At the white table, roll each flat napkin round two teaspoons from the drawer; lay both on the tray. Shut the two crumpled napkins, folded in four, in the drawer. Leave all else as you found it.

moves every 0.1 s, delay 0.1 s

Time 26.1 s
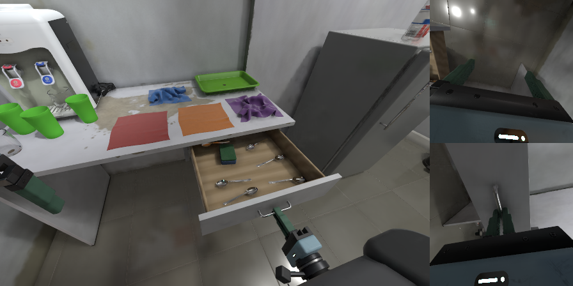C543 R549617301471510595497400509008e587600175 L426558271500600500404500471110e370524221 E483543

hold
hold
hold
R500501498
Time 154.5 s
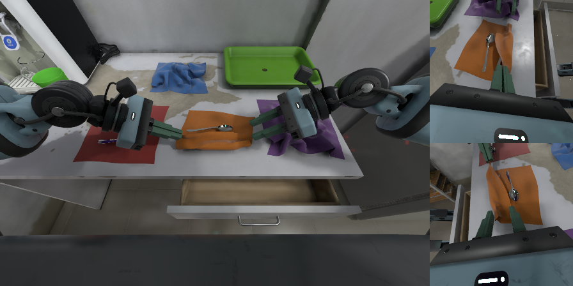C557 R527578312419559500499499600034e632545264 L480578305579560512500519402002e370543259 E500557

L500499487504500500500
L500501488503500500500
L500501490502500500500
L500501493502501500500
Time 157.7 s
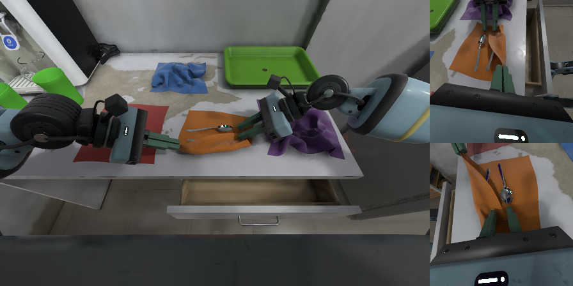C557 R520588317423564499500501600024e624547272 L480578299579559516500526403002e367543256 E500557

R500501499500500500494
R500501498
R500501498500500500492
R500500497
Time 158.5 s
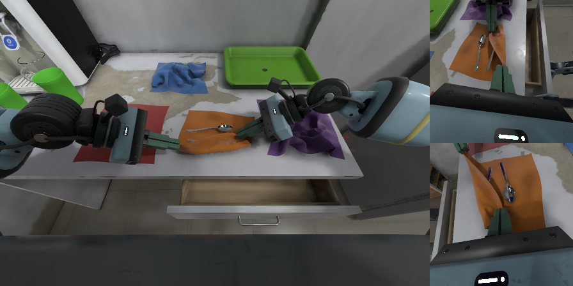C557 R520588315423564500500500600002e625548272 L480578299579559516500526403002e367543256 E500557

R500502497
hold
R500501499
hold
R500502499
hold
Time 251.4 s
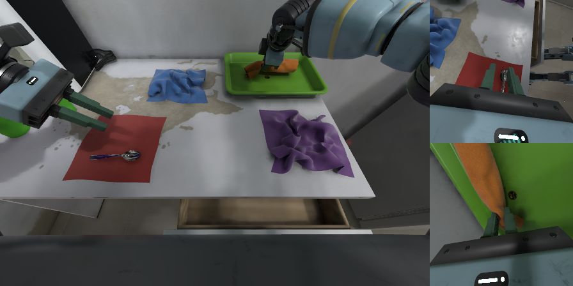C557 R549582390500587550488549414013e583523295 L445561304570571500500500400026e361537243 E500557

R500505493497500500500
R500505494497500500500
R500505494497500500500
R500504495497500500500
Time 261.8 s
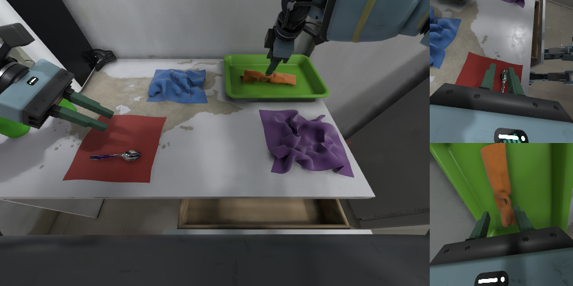C557 R549571378500592539489539408052e590514291 L445561304570571500500500400026e361537243 E500557

R500490494
R500493496
hold
hold
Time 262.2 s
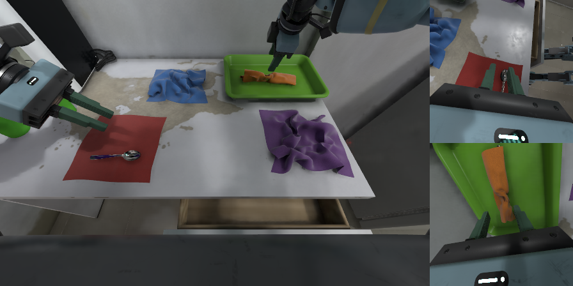C557 R549568376500592539488538408052e591512290 L445561304570571500500500400026e361537243 E500557

R500500500
R500500500
R500500500500500500497 L500500500500500500514
R500500498500498499500
R500500496499496499497 L501501500
R500499494498494498500 L502502500
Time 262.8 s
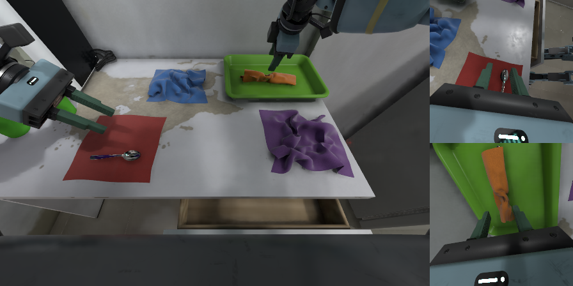C557 R549568375500592538491538408046e592511290 L445561304570571500500500400040e361537243 E500557

R500498492498491497497 L503503499
R500497489497488496500 L503503499
R500497487496486495497 L503503499
R500497485496485494500 L504504499
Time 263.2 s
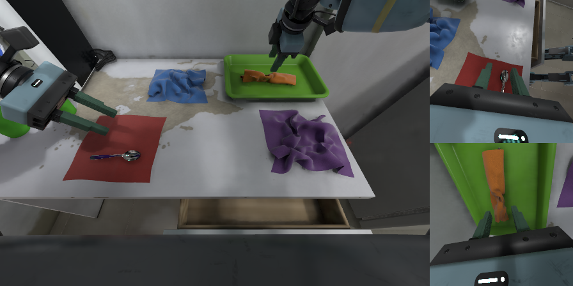C557 R549567371499594534507534406040e594511289 L446562304570571500500500400040e361538243 E500557

R500497484496484494497 L504505499
R500498484496483495500 L504504499
R500498484496483495497 L504504499
R500498484496483495500 L504504500
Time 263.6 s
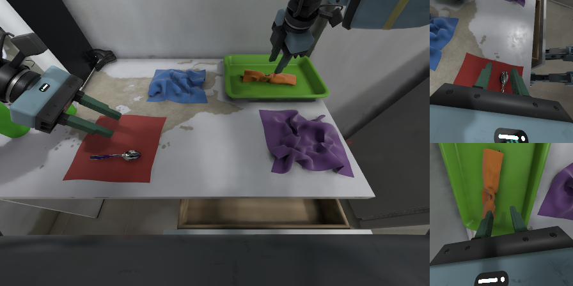C557 R549566364499596529533527410034e597509287 L448564303570571500500500400040e361538244 E500557

R500497485496483496497e505495496 L504504500
R500497485496483496500e504494496 L504504499
R500497484497483496497 L504505499
R500498484497483496500 L504505499
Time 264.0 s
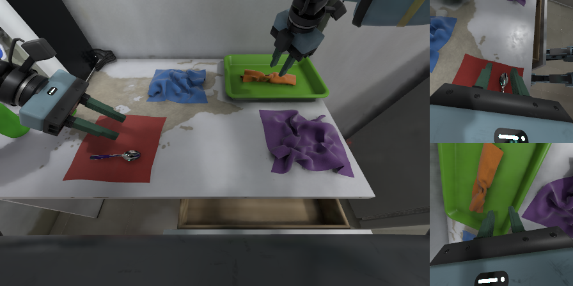C557 R549564357499597523558520421028e600507285 L450566303570571500500500400040e362539245 E500557

R500498484497483496496 L504504499
R499498484497483496500 L504504499
R499498484497482497500 L504504499
R500498485497482497500 L504504500
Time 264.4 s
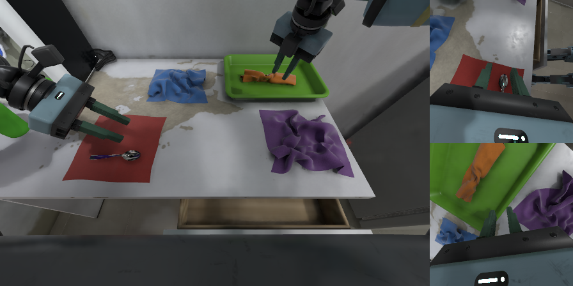C557 R549563350500598519578512438024e603507283 L452568302570571500500500400040e362540245 E500557

R501499485497483497500 L504504500
R500499484497483497500 L504504499
R500499485499482497500 L504504499
R500499485500482497500 L504504499
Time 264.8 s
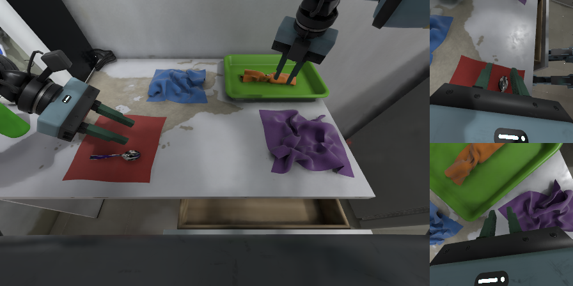C557 R549563343499599515592507461024e606506281 L453570302570571500500500400040e362540246 E500557

R500499485499482497500 L504504499
R500499485499483497500 L504505499
R500499485500483497500e508496493 L504505499
R499499485502482498500e509496492 L504504499
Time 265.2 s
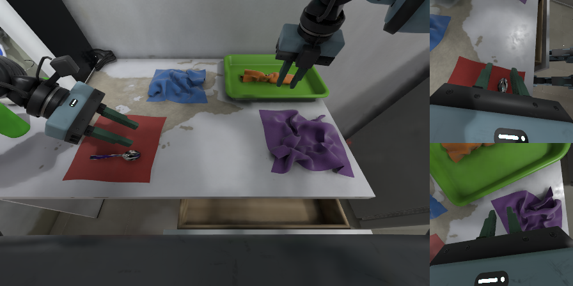C557 R549563336500599515599502487024e609506279 L455572302570571500500500400040e363541247 E500557

R499500485503482499500 L504504499
R499501486503483500500e513508494 L504504500
R499499486503483500500e514511494 L504504500
R500500486503482499500e514510493 L504504499
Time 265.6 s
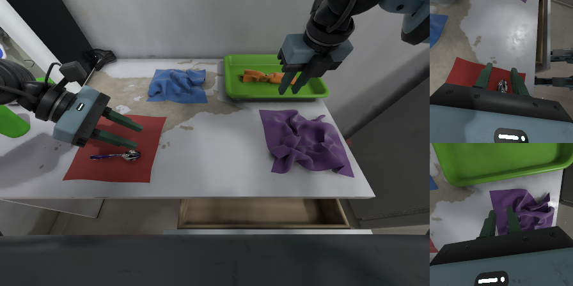C557 R549562330497598519599500515024e615508276 L457574302570571500500500400040e363542248 E500557

R499500486504482500500 L504505499
R498500486504483501500 L503504499
R498501486504483502500 L503505499
R498501487504483503500 L502505500
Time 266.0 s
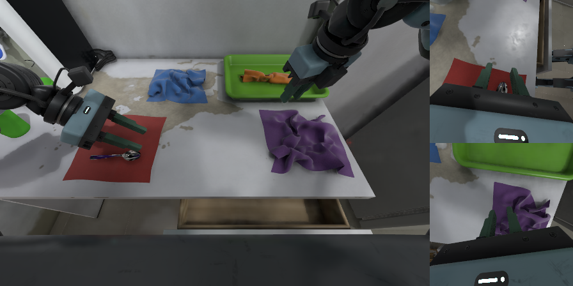C557 R548562324491597524591498541024e621511272 L459576301570571500500500400040e364542249 E500557

R498501487504483503500 L502505500
R498501486505483504500 L502505500
R498501486505483504500 L502505499
R498501486504483504500 L501505499
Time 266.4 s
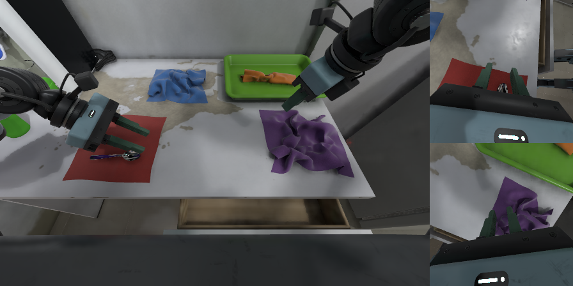C557 R547563317479594527577499563024e628515266 L460578301570571500500500400040e364543249 E500557

R497501486504484506500e513507485 L500506500
R497502486504484507500 L500506500
R498501485504483507500 L501506500
R498501485503483506500 L501506500
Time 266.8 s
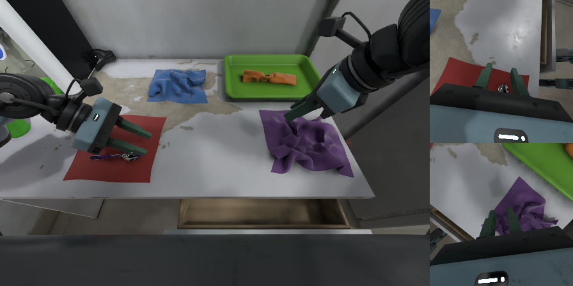C557 R546564311465590526559499581024e634520259 L460581301570571500500500400040e364544249 E500557

R497501486503484506500 L500505500
R497501486503484508500 L499506500
R497501486503484509500 L499506500
R497501485502484509500 L500506500
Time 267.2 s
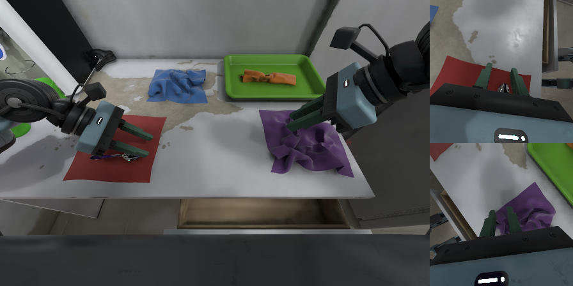C557 R545564305449584520536500593024e639525253 L460583301570571500500500400040e364545249 E500557

R497501485501485508500 L500506500
R498501485501485508500 L500506500
R498500486501486508500 L500505500
R499501488501488507500 L500504500
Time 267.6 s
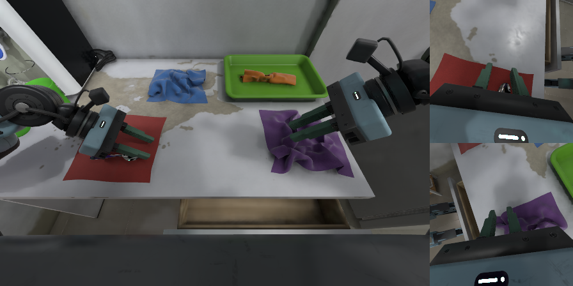C557 R544564298436576508514501599024e641529248 L460586301570571500500500400040e364546249 E500557

R499501491501490506500 L500504500
R499500493501493504500 L500503500
R499500495500496502500 L500502500
R500500497500498501500
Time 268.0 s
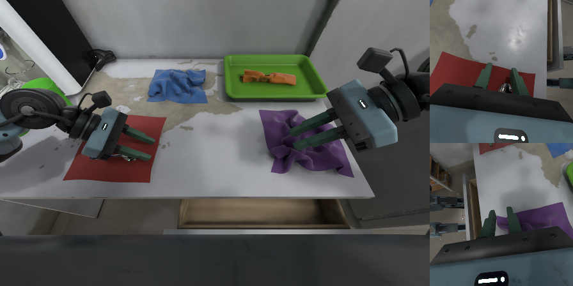C557 R543564294430571501501499600024e642531246 L460587301570571500500500400040e364546249 E500557

hold
hold
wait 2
L500501500
hold
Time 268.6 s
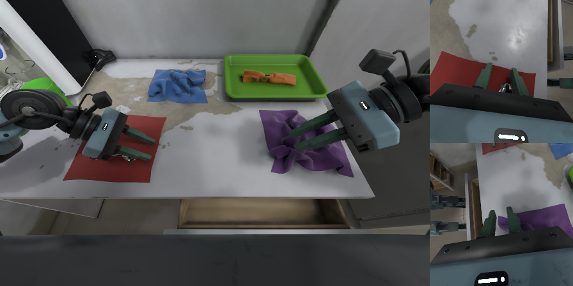C557 R543564294429571500500500600024e642531246 L460587301570571500500500400040e364546249 E500557

L500502500
L500502500
L500502500
L500502500
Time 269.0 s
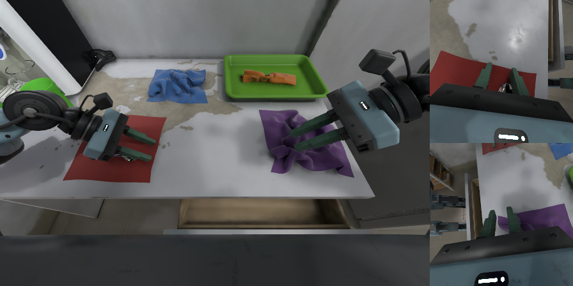C557 R543564294429571500500500600024e642531246 L460588301570571500500500400040e364547249 E500557

L500502500
L500502500
hold
L501502500500500500500
L503502500
L506502501
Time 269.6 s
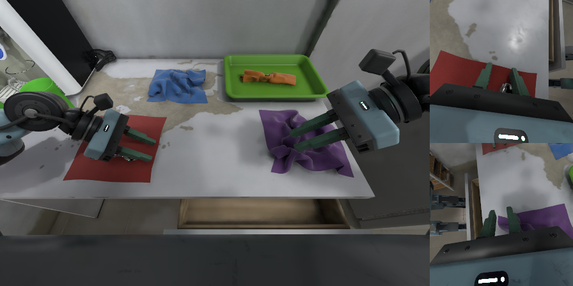C557 R543564294429571500500499600024e642531246 L460588301571571500500500400040e364547249 E500557

L509502501
L511502501
L514502501
L516502501
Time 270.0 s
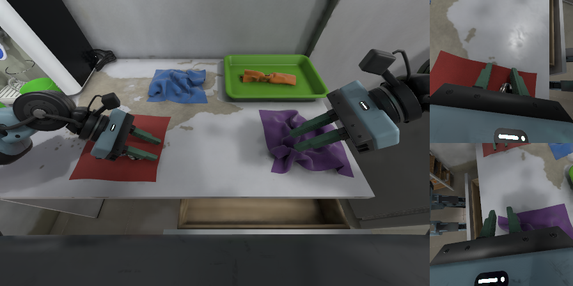C557 R543564294429571500500499600024e642531246 L465588302571571500500500400040e366548253 E500557

L517501501
L518502501
L518502502
L518502502
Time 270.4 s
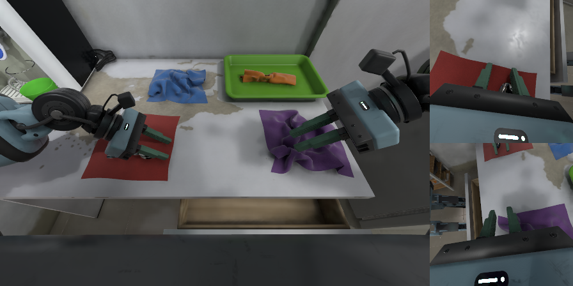C557 R543564294429571500500499600024e642531246 L472588302571571500500500400040e370550258 E500557

L518502502
L518502502
L518502501
L518502501
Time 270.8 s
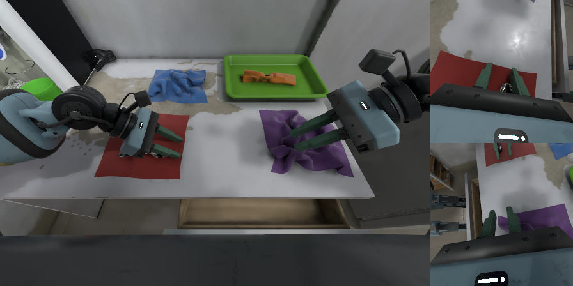C557 R543564294429571500500500600024e642531246 L480588303571571500500500400040e374551264 E500557

L518502502
L517502502
L517502502
L518502501
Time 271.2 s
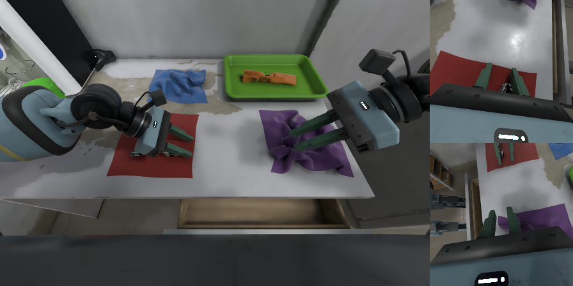C557 R543564294429571500500499600024e642531246 L488588304571571500500500400040e380553270 E500557

L518502501
L518502502
L518502502
L518502502
